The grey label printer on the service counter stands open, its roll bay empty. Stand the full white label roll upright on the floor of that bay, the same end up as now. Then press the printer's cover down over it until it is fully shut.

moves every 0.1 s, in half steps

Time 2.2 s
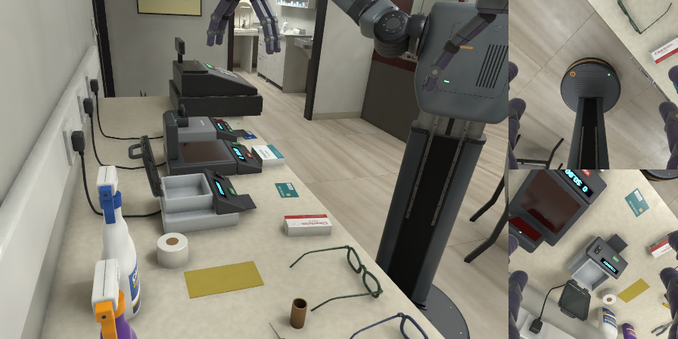C525 R490526496500600500590500455151t522413676i522587676m478587676r478413676e545473586 L594526395500600500410500544151t522588676i522412676m478412676r478588676e699475405

Rt500501500i500499500m500499500r500501500
R502512502t500509500i500491500m500491500r500509500
R505532505t500512500i500488500m500488500r500512500
R507558505t500511500i500489500m500489500r500511500
R507582505t500508499i500490499m500490499r500510499
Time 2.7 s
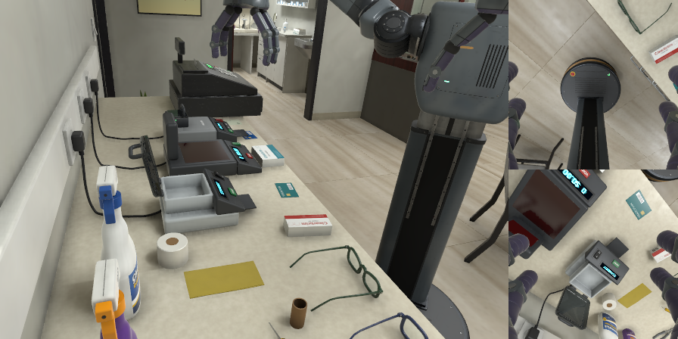C525 R491536496500600500590500456130t522425676i522575676m478575676r478425676e545475587 L594526395500600500410500544151t522588676i522412676m478412676r478588676e699475405

R506596499t500505500i500489500m500489500r500511500
R506600489t500505500i500489500m500489500r500511500
R505600474t500506500i500488500m500488500r500512500
R503596462t500508500i500489500m500489500r500511500
R499588449t500508500i500489500m500489500r500511500
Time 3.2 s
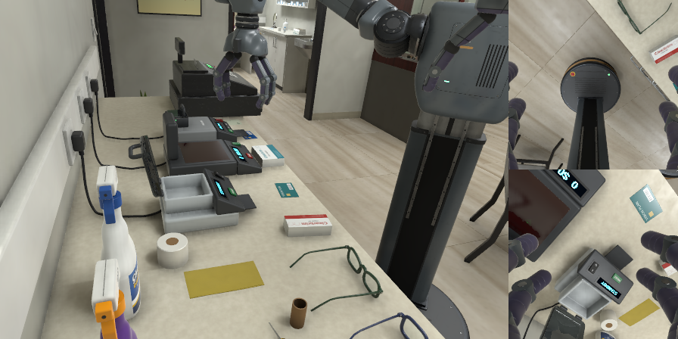C525 R492563490500600500590500455103t522435676i522558676m478558676r478442676e540480585 L594526395500600500410500545151t522588676i522412676m478412676r478588676e699475405

R496580436498504502500t500508500i500488500m500488500r500512500
R492570425497510504500t500509500i500495500m500495500r500505500e439564454
R489560419497512504500t500509500i500495500m500495500r500505500
R490544425495512503500t500509500i500497500m500497500r500503500
R490526443497510504500t500498500i500498500m500498500r500502500
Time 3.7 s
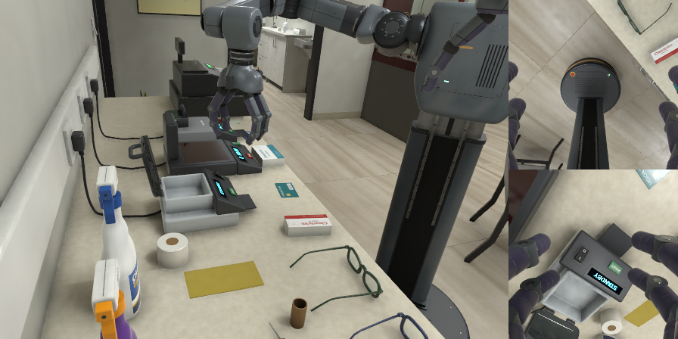C525 R489580470499600499585500448081t522449676i522548676m478548676r478452676e524498572 L594526395500600500410500545151t522588676i522412676m478412676r478588676e699475405

R492512454497508504500t500507499i500484498m500484498r500516498
R495512460497508504500t500504500i500499500m500499500r500501500
R493514460497508504500t500505500
R490514455498510502500t500502501
R489512449498512502500t500501500e491600451
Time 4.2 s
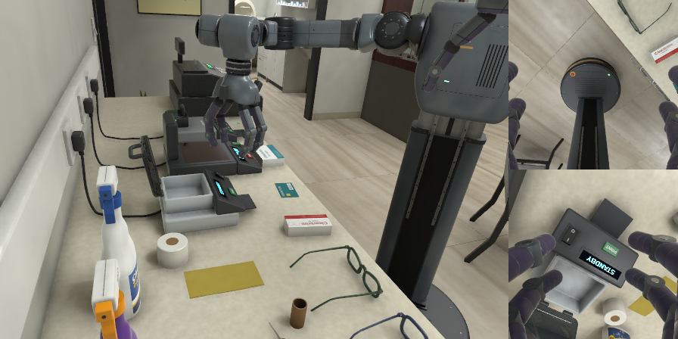C525 R487584458497600497580500440074t522453676i522546676m478546676r478454676e518525563 L594526396500600500410500544151t522588676i522412676m478412676r478588676e699475405

R490512445497512504500
R489510437497512506500
R486512422497516506500
R481510405495520505500
R476510398495520505500
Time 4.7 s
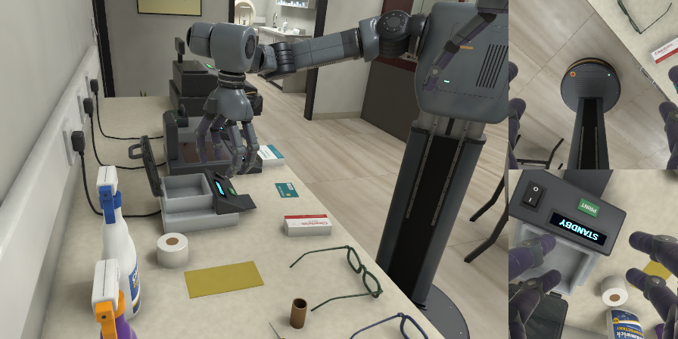C525 R482587436494600494570500428074t522453676i522547676m478547676r478453676e517544542 L594526396500600500410500544151t522588676i522412676m478412676r478588676e699475405

R472510399495520505500
R468510400495520505500
R463514404495518505500
R456520410495514505500
R450532419497510506500
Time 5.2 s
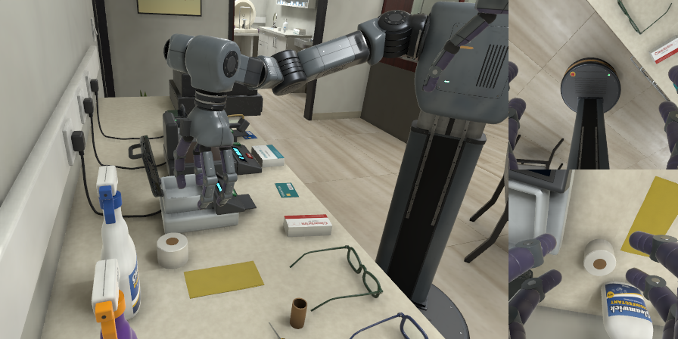C525 R473590412491599493558500419074t522453676i522547676m478547676r478453676e521547512 L594526395500600500410500544151t522588676i522412676m478412676r478588676e699475405

R446546433497506506500
R445552447497504504500
R453546469
R468536484
R482520497
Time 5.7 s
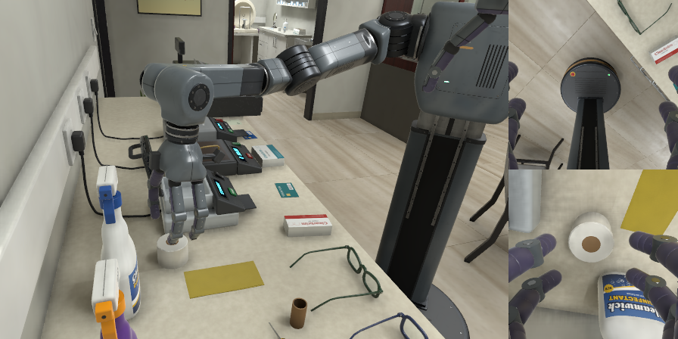C525 R461603399489599493555500417074t522453676i522547676m478547676r478453676e527541493 L594526395500600500410500544151t522588676i522412676m478412676r478588676e699475405

hold
hold
hold
hold
R500502500t500501500i500499500m500499500r500501500
